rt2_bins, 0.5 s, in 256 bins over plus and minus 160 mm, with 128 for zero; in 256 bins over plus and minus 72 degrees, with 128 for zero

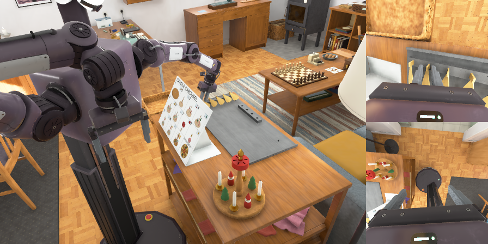R 292 -163 1242, 0 0 -100, -50 -87 0, 110. L 65 750 824, -25 -23 -94, 58 74 -33, 20. Base. Camera 690 -515 1651, -43 70 -57, 88 47 -9

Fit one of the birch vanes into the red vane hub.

0 128 128 128 128 128 128 0 128 128 128 129 128 128 221 128 128 128
